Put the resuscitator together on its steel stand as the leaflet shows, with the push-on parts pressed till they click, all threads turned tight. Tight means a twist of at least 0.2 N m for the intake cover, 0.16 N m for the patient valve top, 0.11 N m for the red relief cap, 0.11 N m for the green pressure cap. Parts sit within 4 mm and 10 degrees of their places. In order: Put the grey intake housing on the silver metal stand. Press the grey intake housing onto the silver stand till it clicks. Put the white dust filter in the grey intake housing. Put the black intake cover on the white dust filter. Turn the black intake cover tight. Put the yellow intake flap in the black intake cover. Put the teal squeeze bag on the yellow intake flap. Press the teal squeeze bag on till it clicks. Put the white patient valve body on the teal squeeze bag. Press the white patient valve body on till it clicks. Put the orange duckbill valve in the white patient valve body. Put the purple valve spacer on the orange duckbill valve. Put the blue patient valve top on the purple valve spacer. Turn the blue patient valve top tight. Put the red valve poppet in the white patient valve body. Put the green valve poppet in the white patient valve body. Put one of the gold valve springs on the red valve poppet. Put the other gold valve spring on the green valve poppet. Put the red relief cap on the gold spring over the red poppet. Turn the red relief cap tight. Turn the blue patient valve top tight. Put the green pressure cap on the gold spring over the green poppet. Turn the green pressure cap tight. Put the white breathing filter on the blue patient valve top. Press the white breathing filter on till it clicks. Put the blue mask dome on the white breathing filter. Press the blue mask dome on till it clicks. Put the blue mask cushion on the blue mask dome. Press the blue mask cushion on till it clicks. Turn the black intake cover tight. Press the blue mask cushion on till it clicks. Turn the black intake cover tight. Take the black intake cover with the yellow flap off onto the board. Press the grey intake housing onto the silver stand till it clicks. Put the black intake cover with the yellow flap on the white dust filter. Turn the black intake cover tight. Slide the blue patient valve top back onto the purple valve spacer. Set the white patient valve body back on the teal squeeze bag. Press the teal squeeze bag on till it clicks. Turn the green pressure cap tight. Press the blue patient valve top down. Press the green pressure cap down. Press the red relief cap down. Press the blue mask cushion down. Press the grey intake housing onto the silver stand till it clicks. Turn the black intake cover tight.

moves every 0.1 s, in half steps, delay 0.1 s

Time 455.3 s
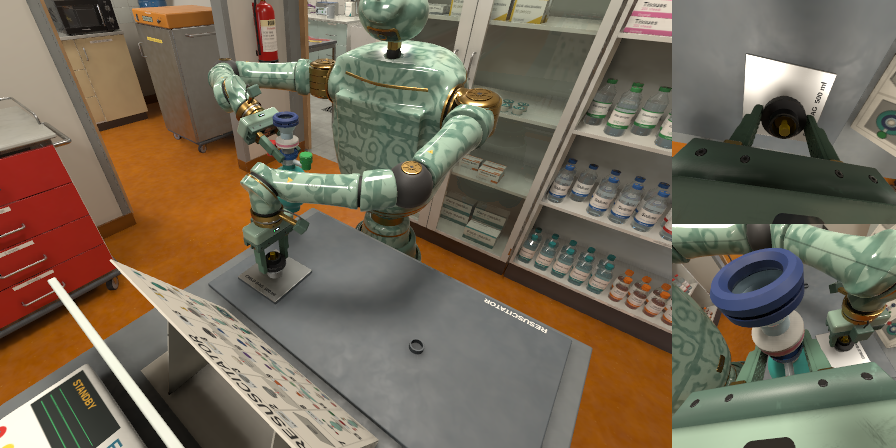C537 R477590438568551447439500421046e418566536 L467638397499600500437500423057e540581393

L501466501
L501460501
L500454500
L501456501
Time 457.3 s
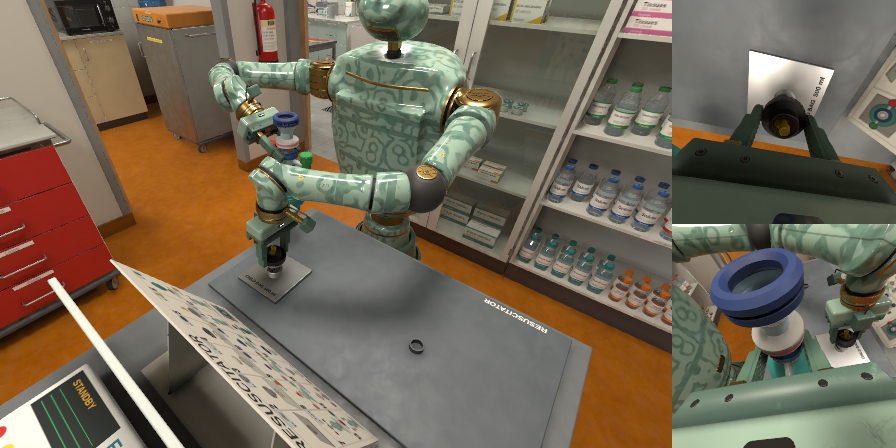C537 R477590438568551447439499421046e418566536 L468635397490599507437499423057e546582389

L503506500
L503502500
L504500499
L504500499499500499500
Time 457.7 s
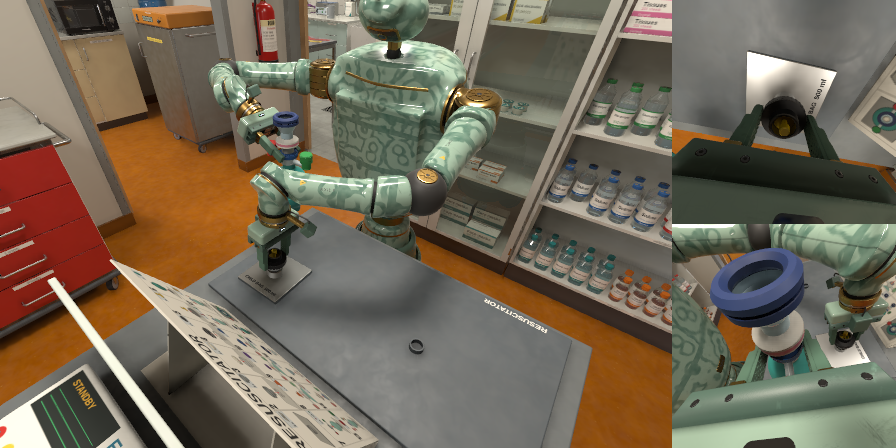C537 R477590438568551447439499421046e418566536 L468636397489599508437499423057e547583389

L503502500497500497500
L500502500495500494500
L499502501493500493500
L497504503492500491500
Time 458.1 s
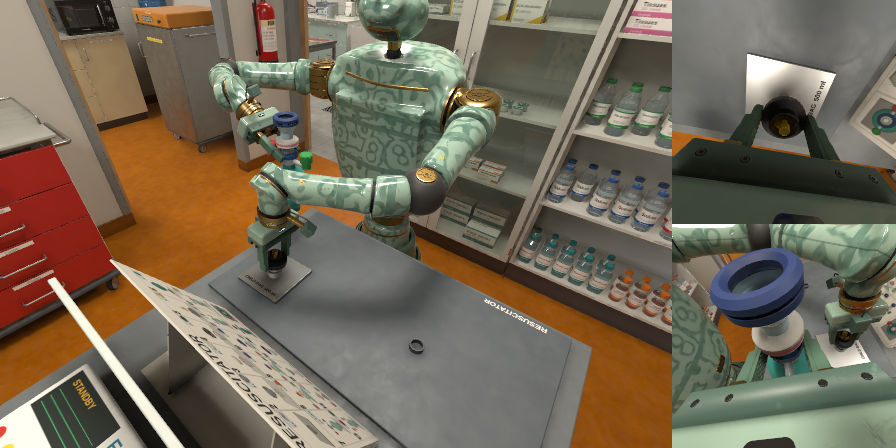C537 R477590438568551447439500421046e418566536 L468637397492600505437499423057e545582390

L497506506493500490500
L498508504495500494500
L500508503
L501508501500500500500
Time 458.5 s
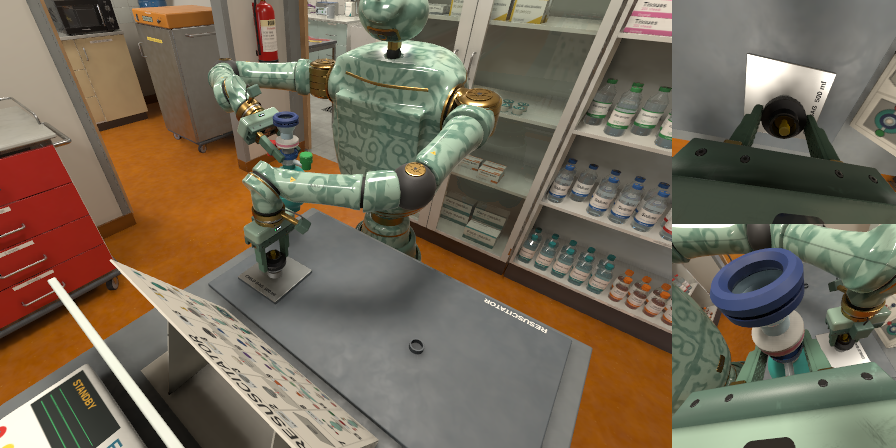C537 R476590438568551447439499421046e418566536 L467639397497600501437499423057e542582392

L500508500
hold
hold
hold
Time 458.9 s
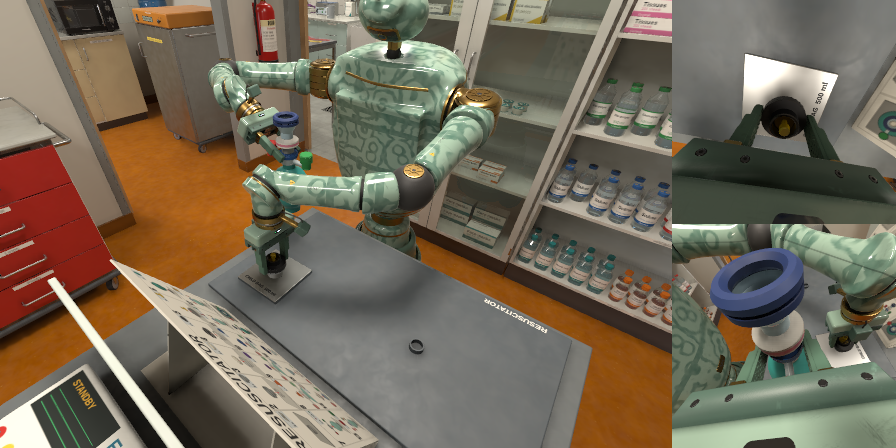C537 R477590438568551447439499421046e418566536 L467640397498600501437499423057e541583393

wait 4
L501500501500500500510
L501500501500500500507
hold
hold
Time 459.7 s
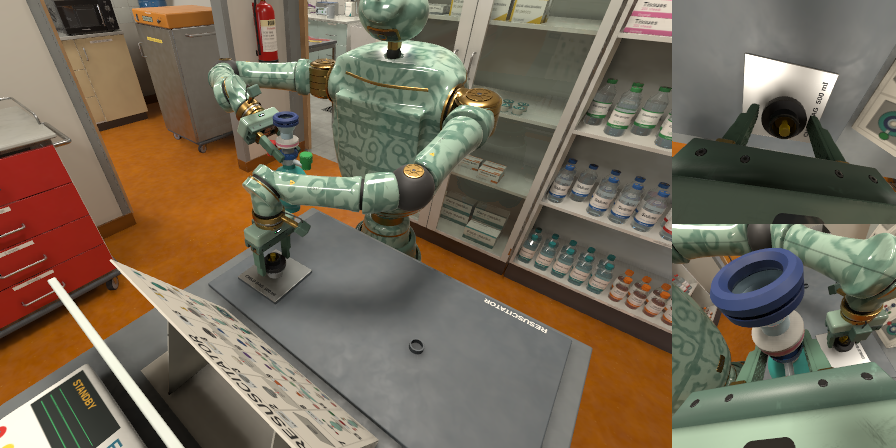C537 R477590438568551447439499421046e418566536 L467640397498600501437499423064e541583392

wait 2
L500494500
L500488500499500499500
L500482500
L501480501
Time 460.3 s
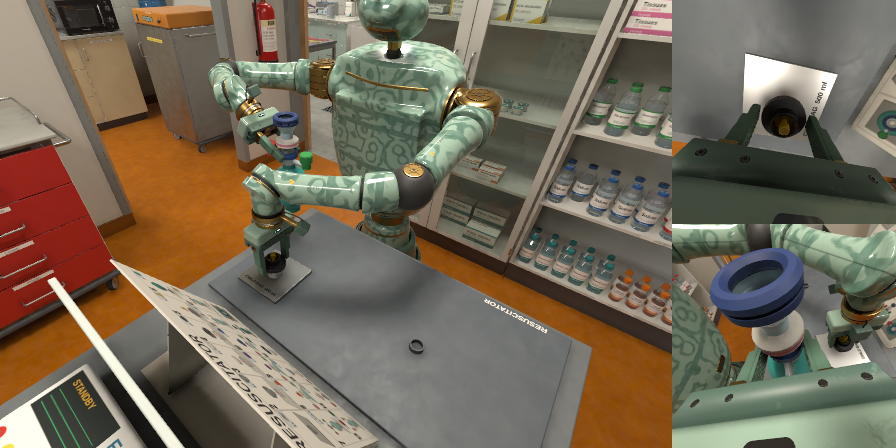C537 R477590438568551447439500421046e418566536 L467639397498600500437499423064e541581393

L501482501
hold
hold
hold
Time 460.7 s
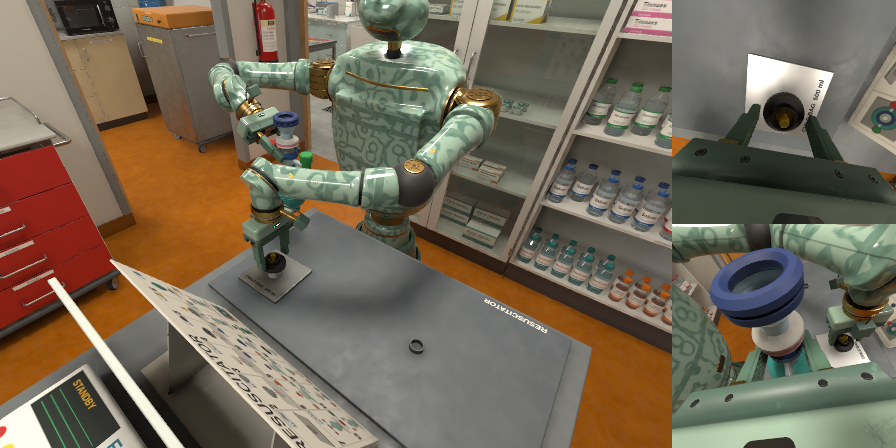C537 R477590438568551447439500421046e418566536 L467636397498600500437499423064e541580392

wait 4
L501498501500500500478
hold
hold
hold
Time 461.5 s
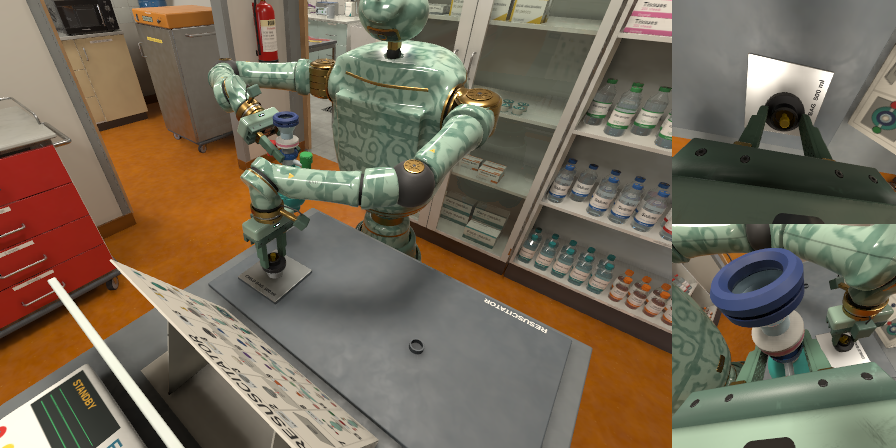C537 R477590438568551447439499421046e418566536 L467636397498600500437499423042e541580392

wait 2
L500500500
L500502500
L500504503
L500506503
L501506501
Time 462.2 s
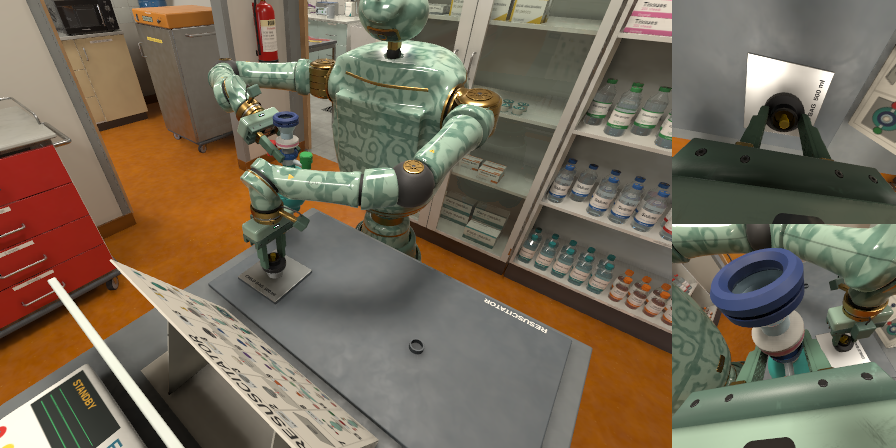C537 R477590438568551447439499421046e418566536 L467637398498600500437499423042e541581393

hold
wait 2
L500508500500500497500
L500512500
L500516500
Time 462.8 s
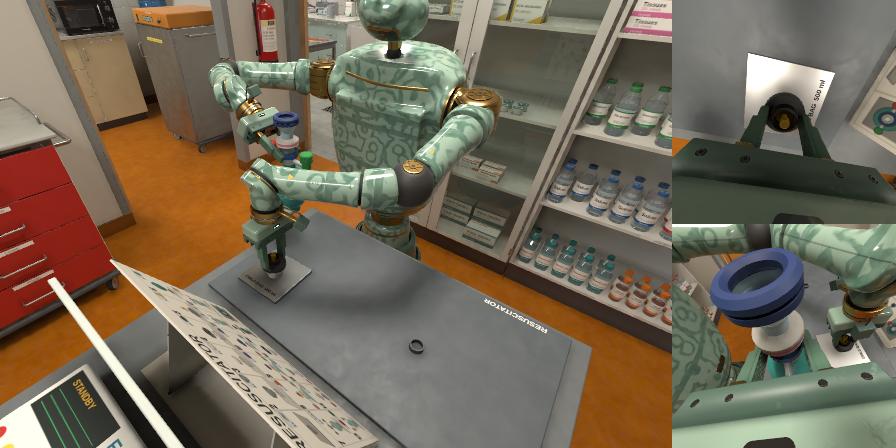C537 R477590438568551447439499421046e418566536 L467637398499600500437500423042e540581393

L501520499
L501522499
L500524497501500499500
hold
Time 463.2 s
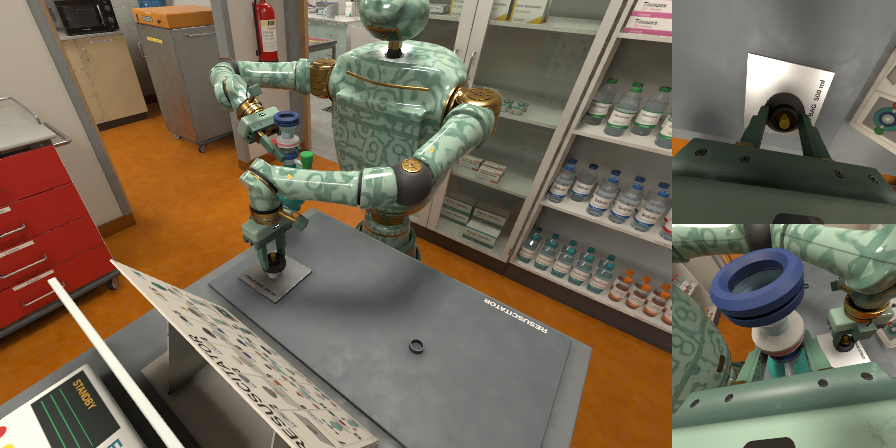C537 R477590438568551447439499421046e418566536 L467637398499600500437500423042e540581393

hold
L500518500
L500512500
L500508500
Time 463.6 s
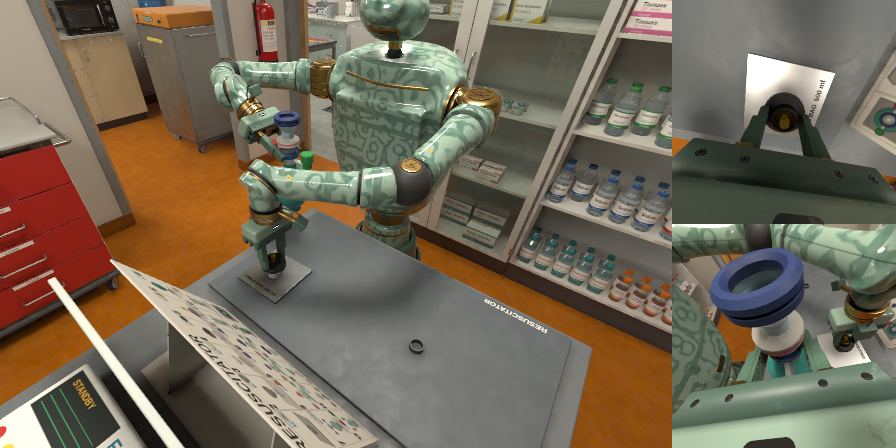C537 R477590438568551447439499421046e418566536 L467638397500600501437500423042e540581393

L501502501500500503500
R500498500
hold
L500502500500500500500
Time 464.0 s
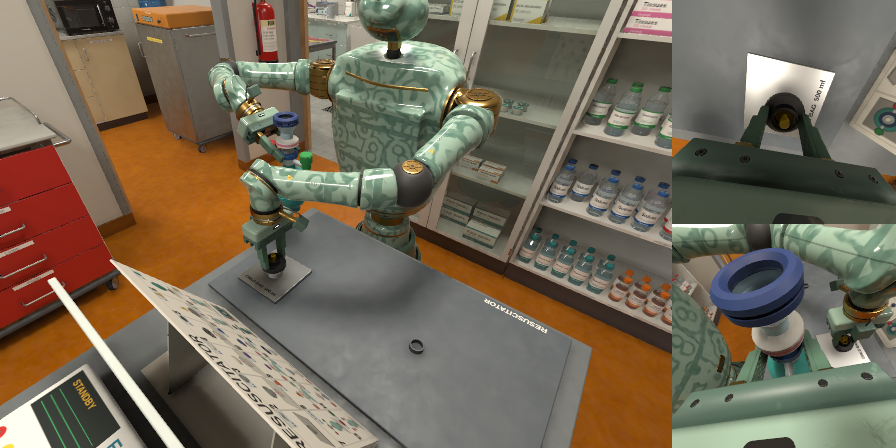C537 R477590438568551447439499421046e418566536 L467638398499600501437500423042e540581393

hold
hold
L501502501500504500500
L501502501500510500500
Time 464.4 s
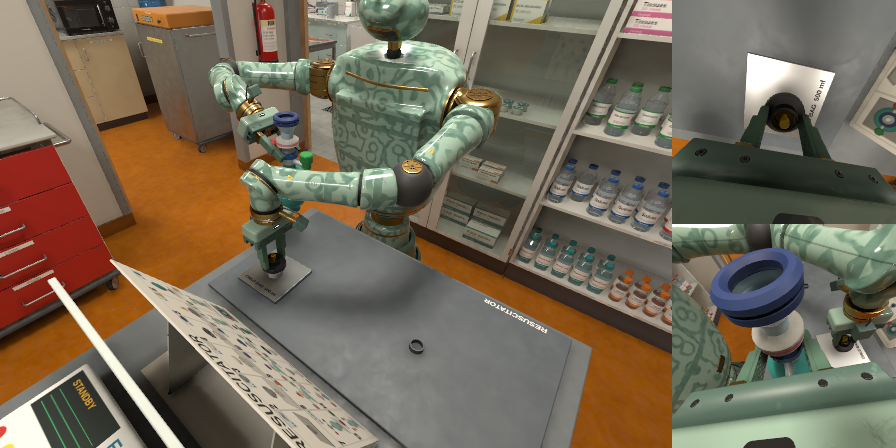C537 R477590438568551447439499421046e418566536 L467637397499600501436500423042e540581393

L500502500500512500500
L500502500500512500500
hold
hold
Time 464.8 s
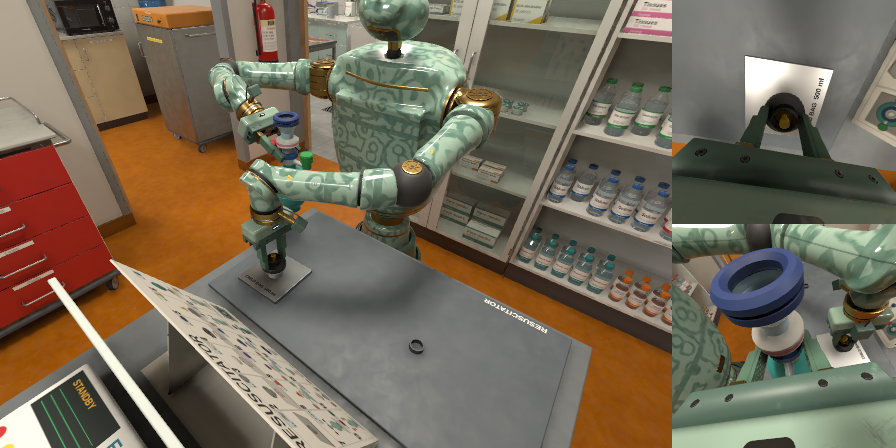C537 R477590438568551447439499421046e418566536 L467637397499600500431500428042e540581393

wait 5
L500508500
L500516500501502499500
L499522499
L499528499
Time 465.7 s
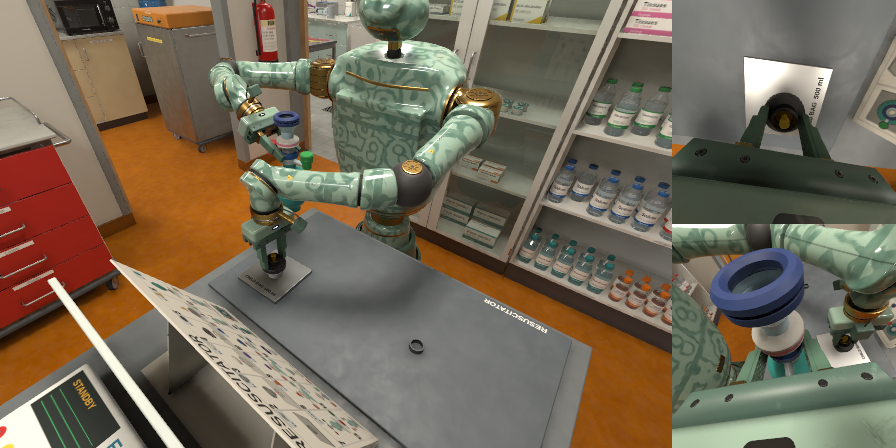C537 R477590438568551447439499421046e418566536 L467638397499600501430500428042e540581394

L499532499
L499534499
hold
hold
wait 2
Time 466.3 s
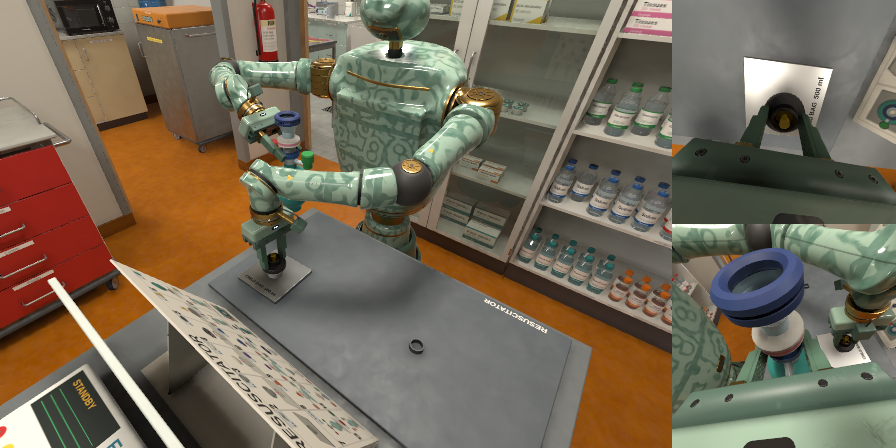C537 R477590438568551447439499421046e418566535 L467638397500600500430500428042e540581394

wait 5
L499526499
L500520500
L500512500
L500508500501500501500
L500504500
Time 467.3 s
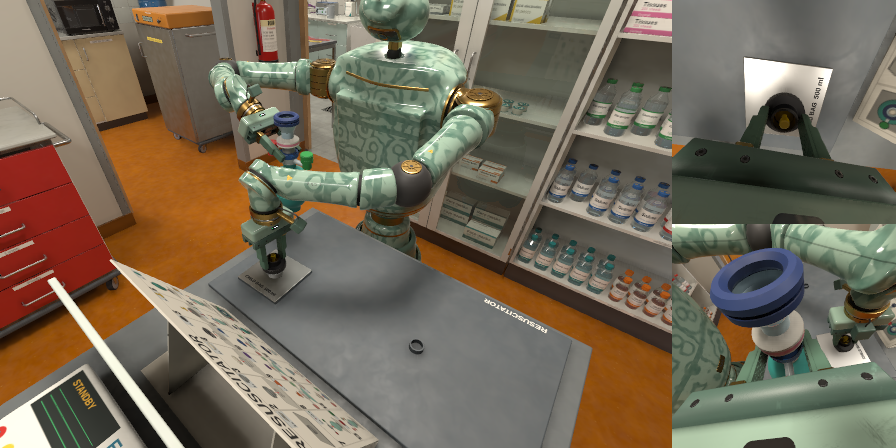C537 R477590438568551447439499421046e418566536 L467638397500600500430500428042e540581393

L500502500
hold
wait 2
L501502501500504500500
L501502501500508500500
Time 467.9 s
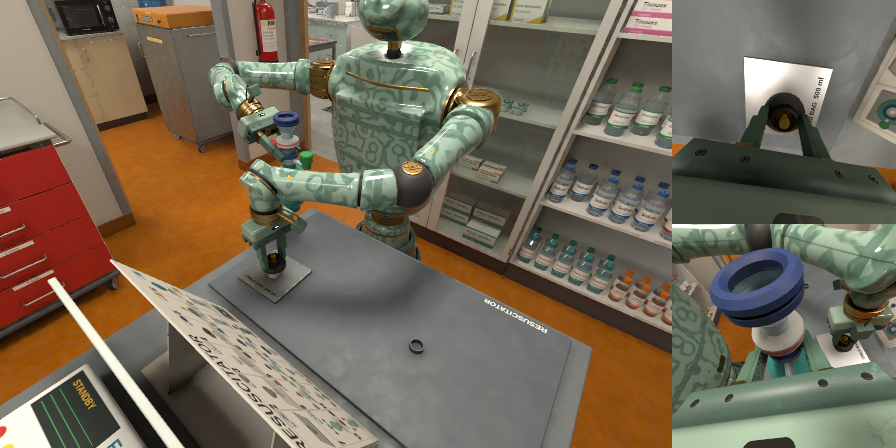C537 R477590438568551447439499421046e418566536 L467637397499600501430500428042e540581393

L500502500500510500500
L499502501500510500500
hold
hold
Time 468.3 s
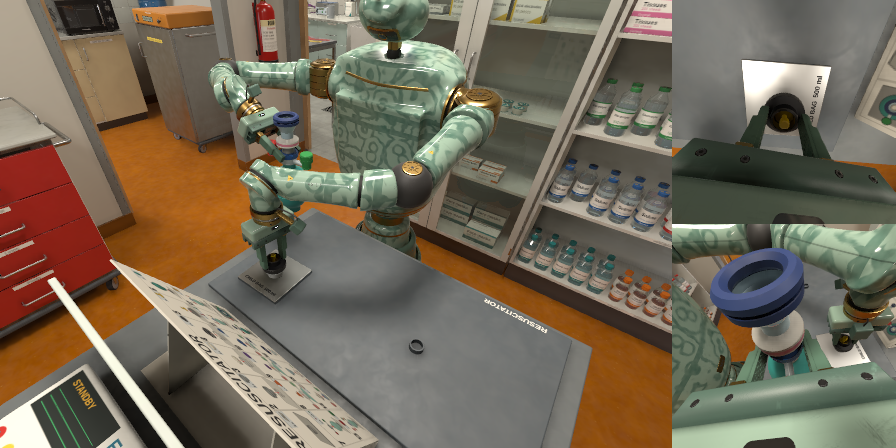C537 R477590438568551447439499421046e418566536 L467637397499600501426500433042e540582393

L501502501
hold
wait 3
L501498501500502500522
L501496501
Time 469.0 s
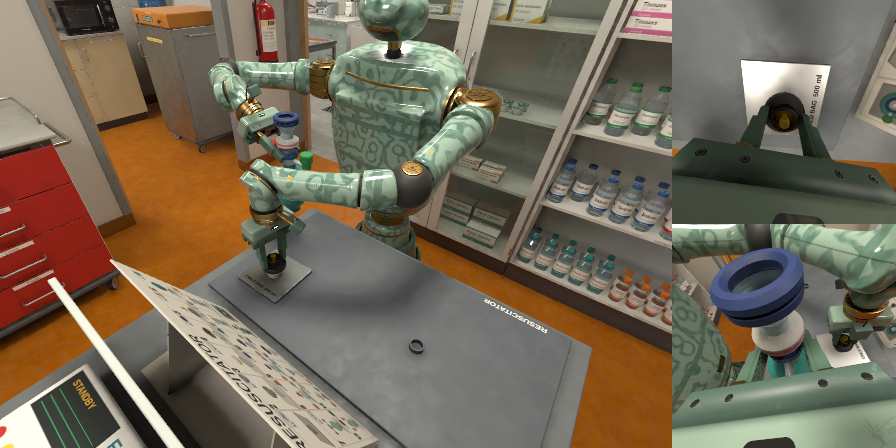C537 R477590438568551447439499421046e418566536 L467637397499600500425500433044e540582393

L500496500
hold
hold
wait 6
L501504501
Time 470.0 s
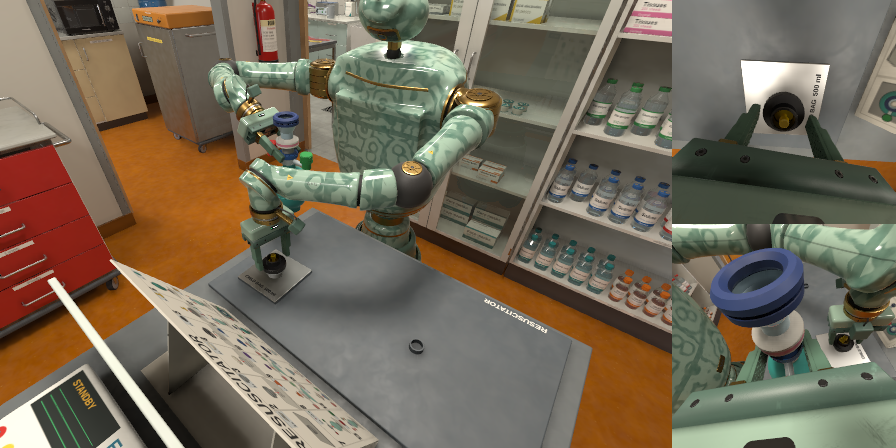C537 R477590438568551447439499421046e418566536 L467637397499600501425500434064e540581393

L501510501499498501500
L503514500
L503512500
L503508500
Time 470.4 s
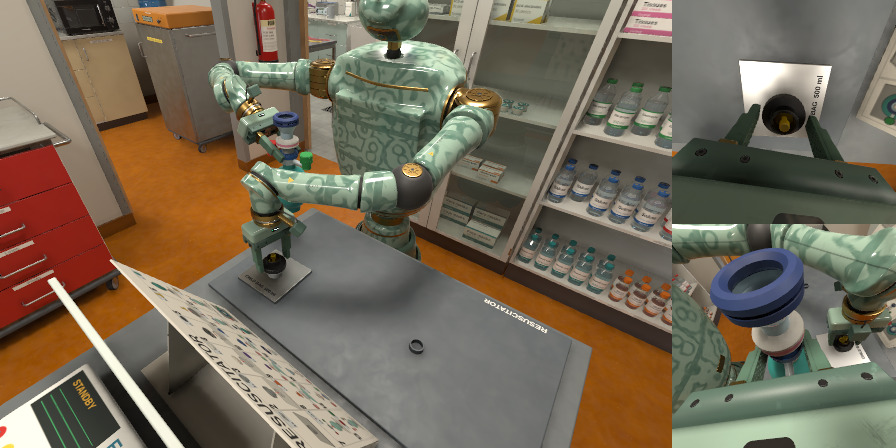C537 R477590438568551447439499421046e418566536 L467640397499600500426499433064e541583393

hold
hold
hold
L501498501500500500497
L501498501500500500496
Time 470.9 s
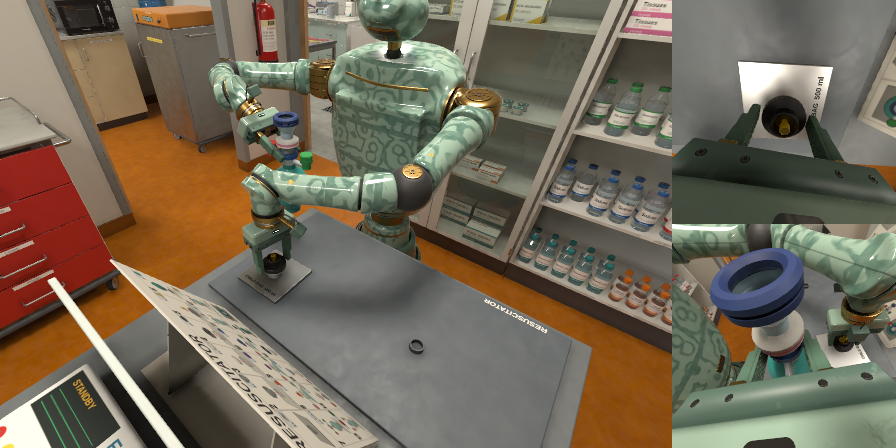C537 R477590438568551447439499421046e418566536 L467640397499600500426499433064e541583393

hold
L500500500500500500497
hold
L501500501500500500497
